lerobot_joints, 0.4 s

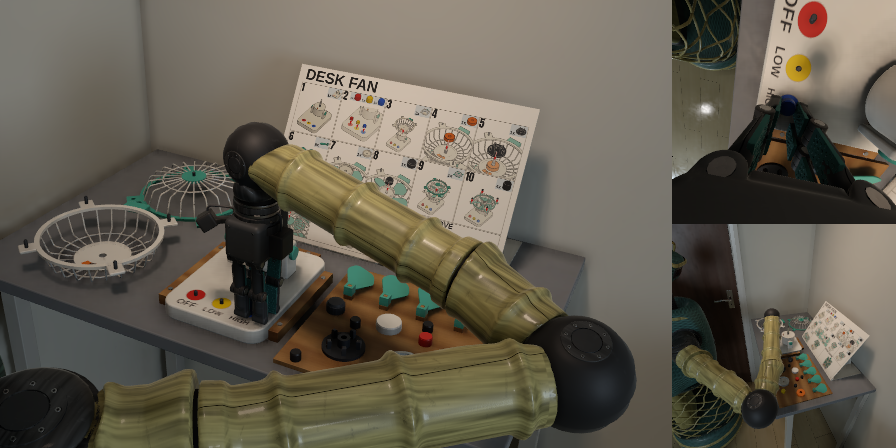R joints 99 68 97 133 -76 -98 169, 514 -265 867, -1 1 -100, 98 -20 -1, 19. Torso joints 430. Camera -397 -619 1543, 84 22 -49, 28 -96 4
{"j1.pos": 99.4, "j2.pos": 67.6, "j3.pos": 96.5, "j4.pos": 133.5, "j5.pos": -76.3, "j6.pos": -98.3, "j7.pos": 168.6, "grip.pos": 17, "t1.pos": 430.2}

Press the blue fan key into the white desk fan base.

{"j1.pos": 99.6, "j2.pos": 67.5, "j3.pos": 96.6, "j4.pos": 133.4, "j5.pos": -76.1, "j6.pos": -98.4, "j7.pos": 168.7, "grip.pos": 30, "t1.pos": 430.7}
